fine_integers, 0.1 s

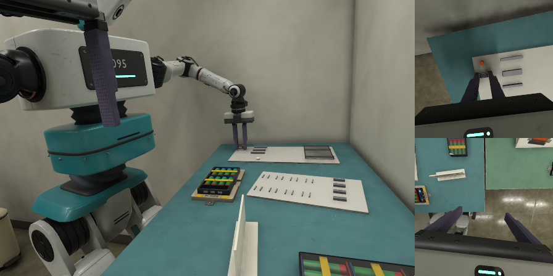R 372 -309 297, 0 0 -100, 0 -100 0, 128. L 263 537 21, 0 0 -100, 99 12 0, 27. Base. Camera 633 -452 329, -47 85 -23, 88 46 -10
37177,-30910,29719,-31415,3,-6,12800,26280,53650,2137,20782,23520,-21,2720,0,0,0

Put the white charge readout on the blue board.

37175,-30912,29719,-31415,4,-6,12800,26311,53542,4020,20769,23524,-6,2220,4,5,4
